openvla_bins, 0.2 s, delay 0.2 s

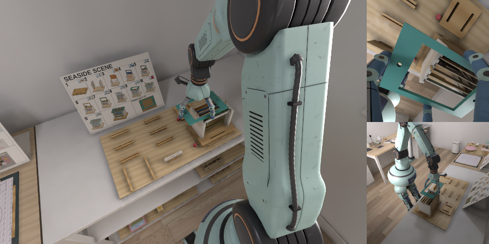R 54 -56 745, -1 61 79, 87 -39 31, 134, tips 0 -74 148, 65 37 148, -66 37 148. Base. Head -30 52. Camera 756, 0 -61 -79

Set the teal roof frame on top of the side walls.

139 129 139 128 128 128 215 128 128 128 128 129 128 128 128 128 128 128 128 128 128
